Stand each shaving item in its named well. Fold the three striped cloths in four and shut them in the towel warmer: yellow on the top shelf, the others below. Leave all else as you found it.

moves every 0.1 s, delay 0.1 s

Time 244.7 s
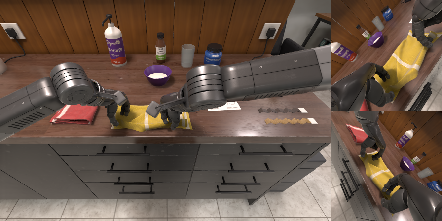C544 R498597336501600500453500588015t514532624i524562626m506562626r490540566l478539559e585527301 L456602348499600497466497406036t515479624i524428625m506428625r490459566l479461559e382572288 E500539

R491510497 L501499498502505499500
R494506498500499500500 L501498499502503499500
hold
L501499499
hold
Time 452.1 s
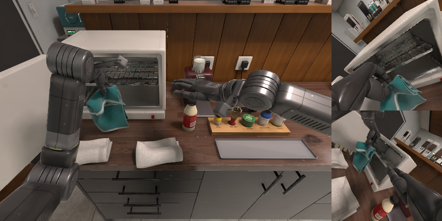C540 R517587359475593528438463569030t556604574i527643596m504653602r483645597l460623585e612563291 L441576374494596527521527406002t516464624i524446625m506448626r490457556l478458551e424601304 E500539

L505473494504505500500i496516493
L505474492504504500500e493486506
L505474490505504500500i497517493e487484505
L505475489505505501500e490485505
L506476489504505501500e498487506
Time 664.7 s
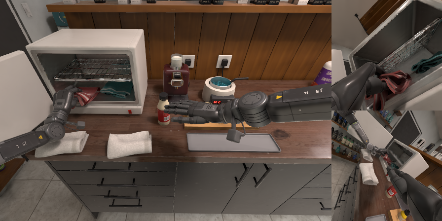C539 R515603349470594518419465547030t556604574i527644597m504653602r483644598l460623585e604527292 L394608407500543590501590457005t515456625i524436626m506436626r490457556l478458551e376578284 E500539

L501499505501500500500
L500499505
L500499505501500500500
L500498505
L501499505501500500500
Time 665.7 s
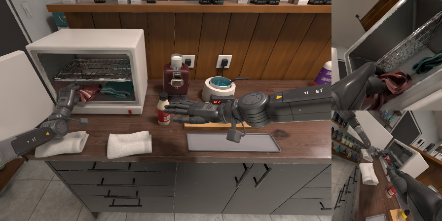C539 R515603349470594518419465547030t556604574i527644597m504653602r483644598l460623585e604527292 L394608413500540592501592460005t515456625i524436626m506436626r490457556l478458551e381580289 E500539

L501499503
hold
L501498499501500501500
hold
hold
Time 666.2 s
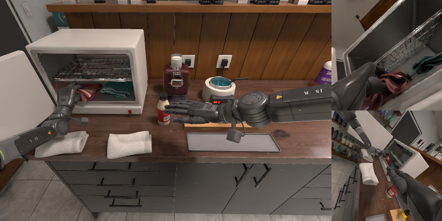C540 R515603349470594518419465547030t556604574i527644597m504653602r483644598l460623585e604527292 L394608414500539592500592461005t515456625i524436626m506436626r490457556l478458551e383581290 E500539

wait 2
L500498500
L501498501500499500500
L501498502500498500500
L502499502501498500500
L502499503501498500500
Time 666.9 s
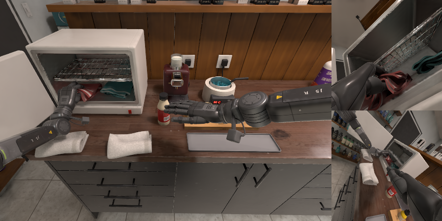C540 R515603349470594518419465547030t556604574i527644597m504653602r483644598l460623585e604527292 L394608415498539592501592461005t515456625i524436626m506436626r490457556l478458551e383581291 E500539

L502499504501497500500
L502498505502497500500
L502499505502497500500
L502499505502497500500
L501499505501497500500
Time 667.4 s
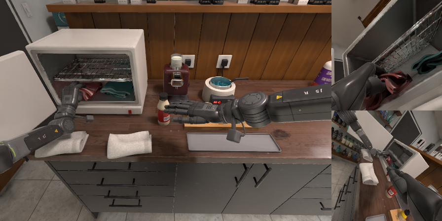C540 R515603349470594518419465547030t556604574i527644597m504653602r483644598l460623585e604527292 L394608418494536593503593464005t515456625i524436626m506435626r490457556l478458551e387583293 E500539

L502498505501497500500
L502498505501497500500
L502498505
L502498505501498500500
L501498505
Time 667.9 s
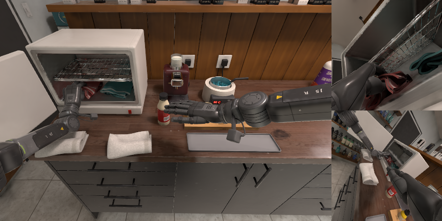C540 R515603349470594518419465547030t556604574i527644597m504653602r483644598l460623585e604527292 L395608421490535593504594465005t515456625i524436626m506435626r490457556l478458551e391584296 E500539

L502499504
L501498505500499501500
L501498505
L502498505500499500500
L502498504
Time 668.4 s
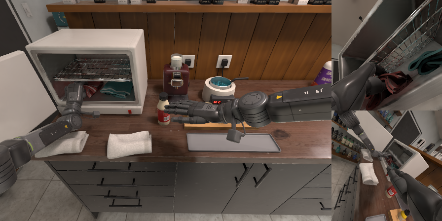C540 R515603349470594518419465547030t556604574i527644597m504653602r483644598l460623585e604527291 L395608424488535593504594466005t515456625i524436626m506435626r490457556l478458551e395585299 E500539

L501498505500499500500
L501498505500499500500
L501498505
L502498505500499500500
L501499505
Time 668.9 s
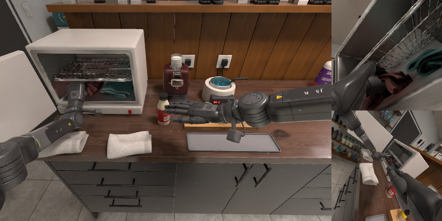C540 R515603349470594518419465547030t556604574i527644597m504653602r483644598l460623585e604527291 L395608427487535593505594466005t515456625i524436626m506435626r490457556l478458551e399585302 E500539

L501499505500499500500
L501498505
L502498505500499500500
L501498504
L502498504500499500500
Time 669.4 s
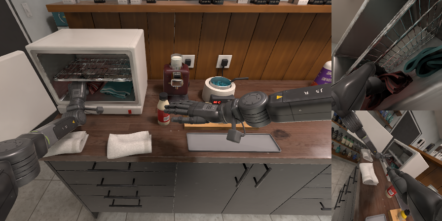C540 R515603349470594518419465547030t556604574i527644597m504653602r483644598l460623585e604527291 L396608430486535593506594466005t515456625i524436626m506435626r490457556l478458551e405586305 E500539

L501498503
L502498502500499500500
hold
hold
L500499499
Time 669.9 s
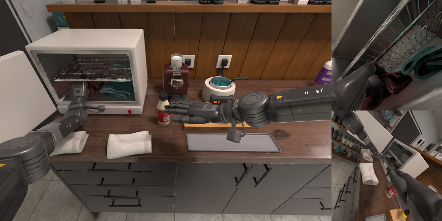C540 R515603349470594518419465547030t556604574i527644597m504653602r483644598l460623585e604527291 L396607432485535592506594466005t515456625i524436626m506435626r490457556l478458551e410586307 E500539

hold
hold
hold
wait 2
L500497497
hold
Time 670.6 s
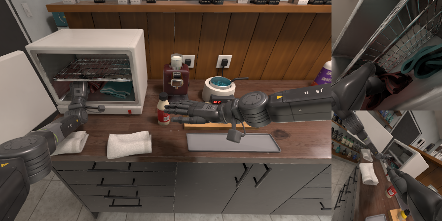C540 R515603349470594518419465547030t556604574i527644597m504653602r483644598l460623585e604527291 L396608432485535592506594466005t515456625i524436626m506435626r490457556l478458551e411586308 E500539

hold
hold
hold
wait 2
Lt502476490i498507497m499506497
Lt499504499i497494499m498493499
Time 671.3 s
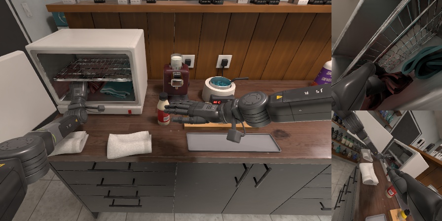C540 R515603349470594518419465547030t556604574i527644597m504653602r483644598l460623585e604527291 L396607432485535592506594466005t515456625i524436626m506435626r490457556l478458551e410586307 E500539

Li497494499
Lt499504499i498492500m498495500
Lt499507498
Lt498510499
Lt498511500
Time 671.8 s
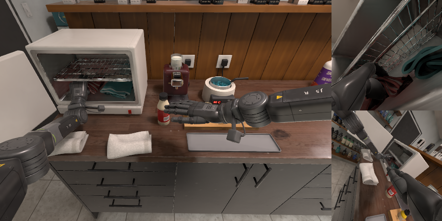C540 R515603349470594518419465547030t556604574i527644597m504653602r483644598l460623585e604527291 L396607432485535592506594466021t513462624i521426625m504428626r490457556l478458551e410586307 E500539

hold
hold
hold
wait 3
L501499495
L501499490
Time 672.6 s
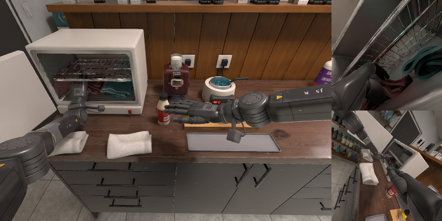C540 R515603349470594518419465547030t556604574i527644597m504653602r483644598l460623585e604527291 L396607432485535592506594466030t511472624i521426626m504427626r490457556l478458551e410586307 E500539

L501499484
L502498480
L503498478e471497483
L503498478
L504498478500501501500
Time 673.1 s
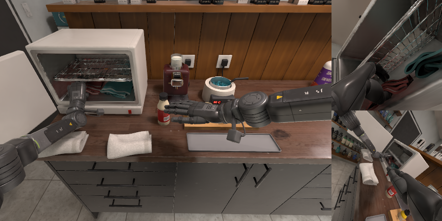C540 R515603349470594518419465547030t556604574i527644597m504653602r483644598l460623585e604527291 L397607425484535592506594466030t511472624i521426626m504427626r490457556l478458551e396586300 E500539

L503498478
L503498479499501500500
L503498480497501499500
L503498481
L502497484498501500500
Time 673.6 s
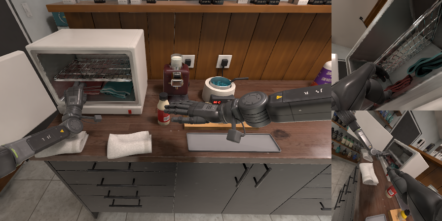C540 R515603349470594518419465547030t556604574i527644597m504653602r483644598l460623585e604527291 L398607414485537592506593464030t511472624i521426626m504427626r490457556l478458551e385584291 E500539

L502498489498501500500
L501498493
L501499496
hold
hold
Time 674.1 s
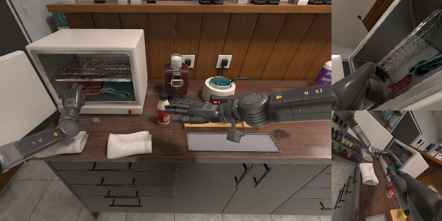C539 R515603349470594518419465547030t556604574i527644597m504653602r483644598l460623585e604527292 L399607409486539591506592461030t511472624i521426626m504427626r490457556l478458551e381583287 E500539

L501498499
hold
L501497495
L503497490
L504496483499501500500
L506496477e486492486
L508494473499502499500
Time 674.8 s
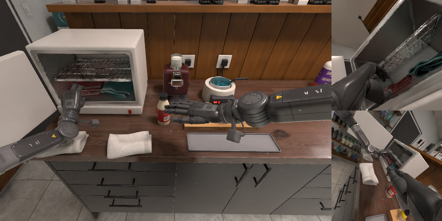C540 R515603349470594518419465547030t556604574i527644597m504653602r483644598l460623585e604527292 L400607406487540591505592460030t511472624i521426626m504427626r490457556l478458551e379583285 E500539

L513493471
L516492472500502500500
L521492473501503500500
L523491475502503500500
L524491475503503500500
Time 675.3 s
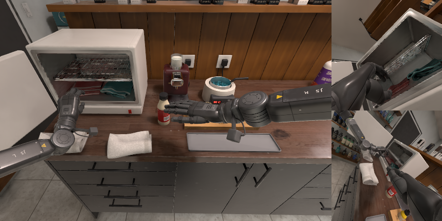C539 R515602350470594518419465547030t556604574i527644597m504653602r483644598l460623585e604527292 L406603392490540591505591460030t511472624i521426626m504427626r490457556l478458551e372579277 E500539

L524491475503503501500
L524491475503503501500
L524490475502503500500e497498495
L523491476502503500500e497497496
L524491476503503500500e498498497
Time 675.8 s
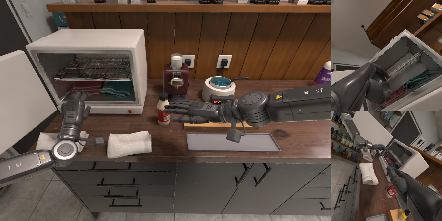C539 R515603350470594518419465547030t556604574i527644597m504653602r483644598l460623585e604527292 L418599380494537593502593464030t511472624i521426626m504427626r490457556l478458551e370579273 E500539

L524491475503503500500
L522492477502503500500
L519493480502503500500
L515494485
L511495489501502500500
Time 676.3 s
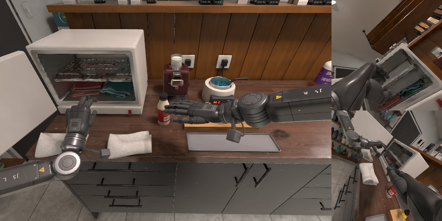C539 R515603350470594518419465547030t556604574i527644597m504653602r483644598l460623585e604527292 L429596369499533594501594467030t511472624i521426626m504427626r490457556l478458551e369579271 E500539

L507497493501501500500
hold
hold
L501499499
hold
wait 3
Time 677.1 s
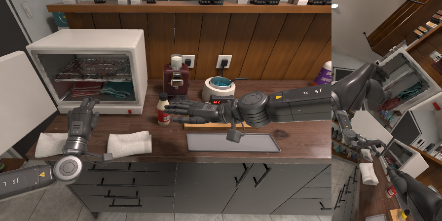C539 R515603350470594518419465547030t556604574i527644597m504653602r483644598l460623585e604527292 L433595366500531595500595469030t511472624i521426626m504427626r490457556l478458551e369580271 E500539

L501500500
hold
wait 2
B500499500
B500496500
B499492500
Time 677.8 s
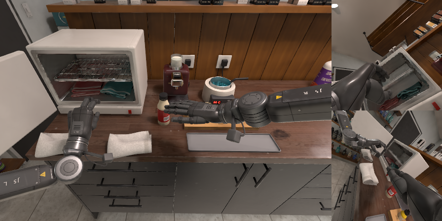C539 R515603350470594518419465547030t556604574i527644597m504653602r483644598l460623585e604527292 L433595366500532595500595468030t511472624i521426626m504427626r490457556l478458551e369580271 E500539

L502498499 B499488500
B498483500
B498479500
B498474500
B498471500
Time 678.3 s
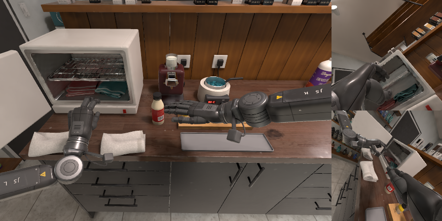C539 R515603350470594518419465547030t556604574i527644597m504653602r483644598l460623585e603527292 L433595366500531595500595469030t511472624i521426626m504427626r490457556l478458551e369580272 E500539

B497466500
B496463500
B496459500
B496456500
B495452500
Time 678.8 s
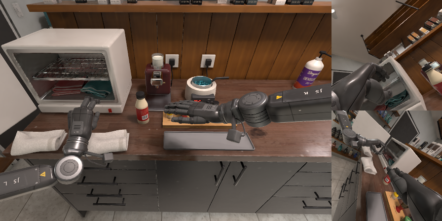C539 R515603350470594518419465547030t556604574i527644597m504653602r483644598l460623585e602527292 L433595366500531595500595469030t511472624i521426626m504427626r490457556l478458551e367580272 E500539

B495448500
B495445500
B495443500
B494440500
B494437500
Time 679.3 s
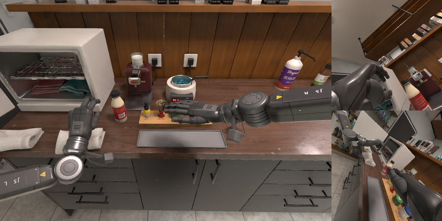C539 R515603350470594518419465547030t556604574i527644597m504653602r483644598l460623585e601527292 L433595366500532595500595468030t511472624i521426626m504427626r490457556l478458551e366580272 E500539

B494435500
B494433500
B494431500
B494430501
B493429501
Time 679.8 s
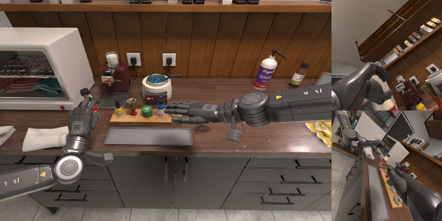C539 R515603350470594518419465547030t556604574i527644597m504653602r483644598l460623585e601527292 L433595366500531595500595469030t511472624i521426626m504427626r490457556l478458551e366580272 E500539

B493428500
B493427500
B493425500
B493425500
B493425500
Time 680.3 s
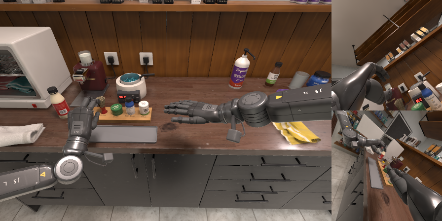C539 R515603350470594518419465547030t556604574i527644597m504653602r483644598l460623585e600527292 L433595366500531595500595469030t511472624i521426626m504427626r490457556l478458551e366580272 E500539

B493425500
B493426500
R500499499 B493427500
B493427500
B493428500
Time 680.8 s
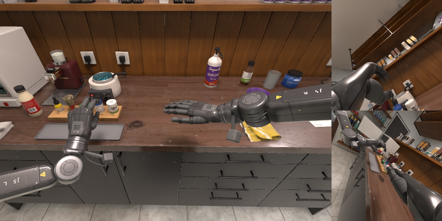C539 R515603350470594518419465547030t556604574i527644597m504653602r483644598l460623585e600527292 L433595366500532595500595468030t511472624i521426626m504427626r490457556l478458551e365580272 E500539

B494430500
B494431500
B494434500
B494436500
B494439500
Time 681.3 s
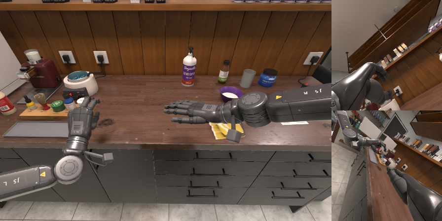C539 R515603350470594518419465547030t556604574i527644597m504653602r483644598l460623585e600527292 L433595366500532595500595468030t511472624i521426626m504427626r490457556l478458551e365580272 E500539

B494441500
B495443500
B495446500
B495450500
B496453500
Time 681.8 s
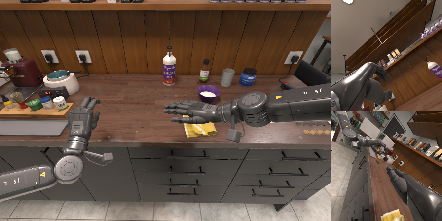C539 R515603350470594518419465547030t556604574i527644597m504653602r483644598l460623585e601527292 L433595366500532595500595468030t511472624i521426626m504427626r490457556l478458551e366580272 E500539

B496456501
B496460500
B496464500
B497468500
B498471500
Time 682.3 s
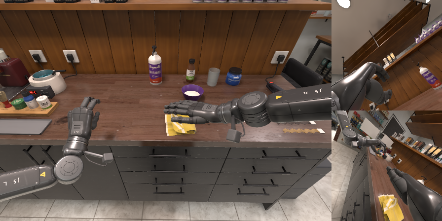C539 R515603350470594518419465547030t556604574i527644597m504653602r483644598l460623585e602527292 L433595366500531595500595469030t511472624i521426626m504427626r490457556l478458551e367580272 E500539

B498476500
B498480500
B498485500
B499489500
B500493500
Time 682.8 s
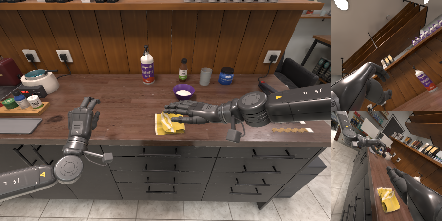C539 R515603350470594518419465547030t556604574i527644597m504653602r483644598l460623585e603527292 L433595366500532595500595468030t511472624i521426626m504427626r490457556l478458551e368580271 E500539

hold
hold
hold
hold
hold
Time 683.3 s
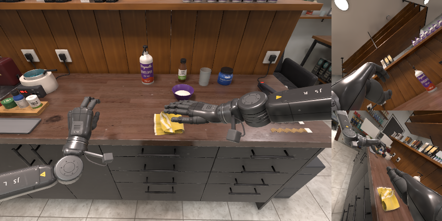C539 R515603350470594518419465547030t556604574i527644597m504653602r483644598l460623585e604527292 L433595366500532595500595468030t511472624i521426626m504427626r490457556l478458551e369580271 E500539

hold
R503501503500499499500
R504503507499498497500
R506506512498498496500
R507507515497497495500
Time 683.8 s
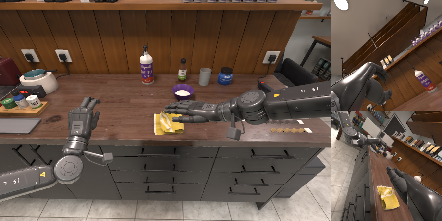C539 R516604352472595517417468546030t556604574i527644597m504653602r483644598l460623585e603526293 L433595366500531595500595469030t511472624i521426626m504427626r490457556l478458551e369580271 E500539

R509509518497496494500
R510509520497496493500
R511510521497496493500
R510510521497496493500
R510511520497496493500e486509514
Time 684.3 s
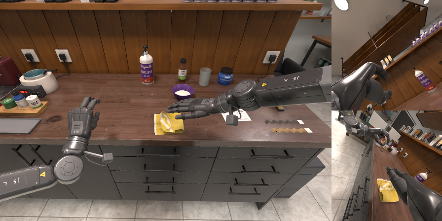C539 R521609362482598510411480541030t556604574i527644597m504653602r483644598l460623585e594525299 L433595366500532595500595468030t511472624i521426626m504427626r490457556l478458551e369580271 E500539

R510510520497496493500e488512513
R511510521497496493500e488514513
R510510521497496494500e486516514
R510510521497496493500e487519514
R510511520497496493500e486521514
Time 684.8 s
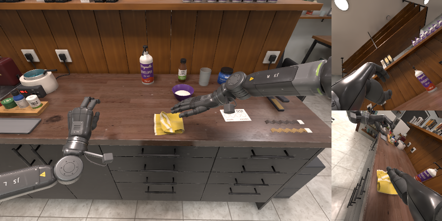C539 R526615372493600503407493535030t556604574i527644597m504653602r483644598l460623585e587531305 L433595366500532595500595468030t511472624i521426626m504427626r490457556l478458551e369580271 E500539

R508513518498496493500e484520514
R505518514498496493500e483521513
R502521511498496492500e483525513
R501523509498496493500e483525511
R500520505499497495500e490522507
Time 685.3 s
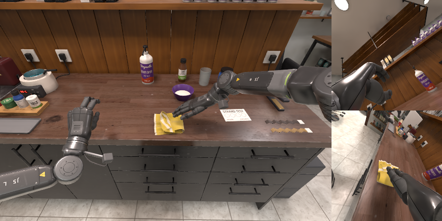C540 R530624380507600498404507528030t556604574i527644597m504653602r483644598l460623585e579541312 L433595366500532595500595468030t511472624i521426626m504427626r490457556l478458551e369580271 E500539

R500516502e497518504
R500513500e500516502
R500509499e501512501
R500503499
R501500499
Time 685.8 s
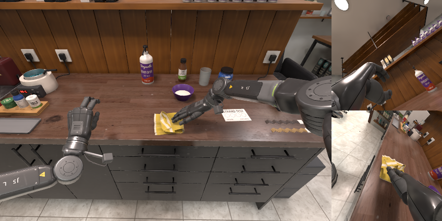C540 R529632381510599497404510526030t556604574i527644597m504653602r483644598l460623585e577551314 L433595366500532595500595468030t511472624i521426626m504427626r490457556l478458551e369580271 E500539

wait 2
R499499499
R497499499
R493499499e499505500
R491498498
R490498498
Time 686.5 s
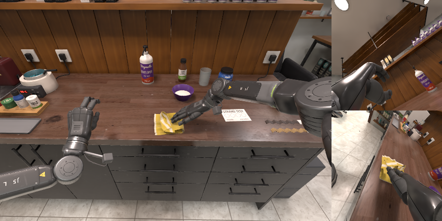C539 R528632382510600498404510526030t556604574i527644597m504653602r483644598l460623585e577552315 L433595366500532595500595468030t511472624i521426626m504427626r490457556l478458551e369580271 E500539

R490498499
R490499499
R490499498
R490499498
R491498499
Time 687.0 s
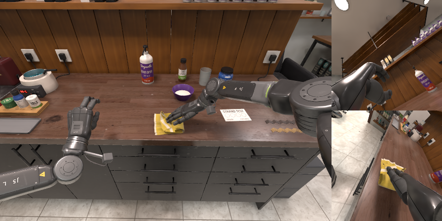C540 R522631381510599497404510526030t556604574i527644597m504653602r483644598l460623585e574552315 L433595366500532595500595468030t511472624i521426626m504427626r490457556l478458551e369580271 E500539

R492498499
R493499499
R495499499
R497499499
hold
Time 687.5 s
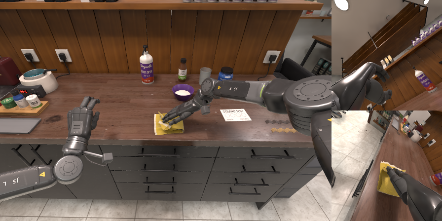C540 R518631381510599497404510526030t556604574i527644597m504653602r483644598l460623585e572552316 L433595366500532595500595468030t511472624i521426626m504427626r490457556l478458551e369580271 E500539

hold
hold
R499499498
R497499498
R495499498
R493498498500501500500
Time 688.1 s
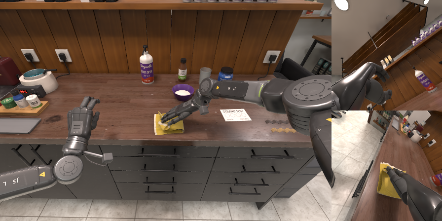C540 R516631381510600497404510526030t556604574i527644597m504653602r483644598l460623585e571551316 L433595366500532595500595468030t511472624i521426626m504427626r490457556l478458551e369580271 E500539

R492498497
R491498497
R491498497
R490498497
R490498497
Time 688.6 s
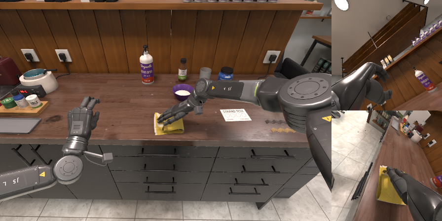C540 R512631380510599497404510527030t556604574i527644597m504653602r483644598l460623585e569551317 L433595366500532595500595468030t511472624i521426626m504427626r490457556l478458551e369580271 E500539

R490498496
R491497496
R492497497
R493497498
R494498498
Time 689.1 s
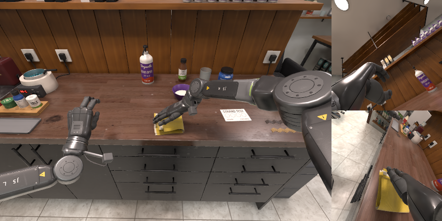C540 R507630379510599497404510527030t556604574i527644597m504653602r483644598l460623585e566550317 L433595366500532595500595468030t511472624i521426626m504427626r490457556l478458551e369580271 E500539

R495498498e500505500
R497498498
hold
hold
R502496498501501502500 L503500494
R504492497501502504500 L505502489501501500500
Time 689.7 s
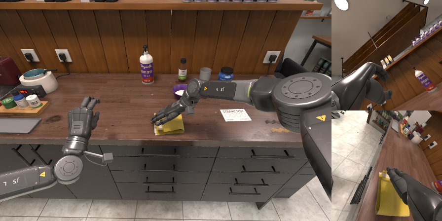C540 R505630378510599497404510527030t556604574i527644597m504653602r483644598l460623585e565551317 L433595366500532595500595468030t511472624i521426626m504427626r490457556l478458551e369580271 E500539

R506488496502503506500 L508504484502501500500
R507487496502503507500 L510506481502501500500
R507490497503505507500 L513508478502502500500
R506494497503507507500 L513508476503502500500
R505498497504508506500 L513508475503502500500
